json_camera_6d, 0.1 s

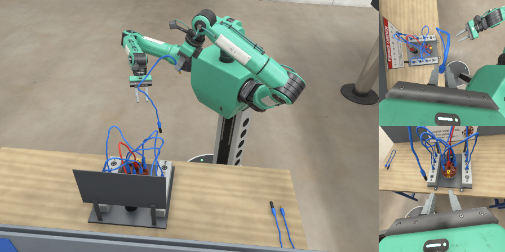R -237 -132 1506, 10 99 -9, -99 9 -15, 34. L -40 -235 1163, -44 57 69, 33 -62 71, 15. Base. Camera 1219, 4 -75 -66
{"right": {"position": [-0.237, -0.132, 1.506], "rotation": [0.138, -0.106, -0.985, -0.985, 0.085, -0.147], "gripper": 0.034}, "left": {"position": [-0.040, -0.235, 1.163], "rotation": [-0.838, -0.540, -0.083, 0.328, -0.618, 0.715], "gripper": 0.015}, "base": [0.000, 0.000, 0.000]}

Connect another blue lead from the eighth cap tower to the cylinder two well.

{"right": {"position": [-0.234, -0.130, 1.502], "rotation": [0.152, -0.103, -0.983, -0.981, 0.106, -0.163], "gripper": 0.034}, "left": {"position": [-0.040, -0.235, 1.163], "rotation": [-0.837, -0.541, -0.084, 0.328, -0.618, 0.714], "gripper": 0.000}, "base": [0.000, 0.000, 0.000]}
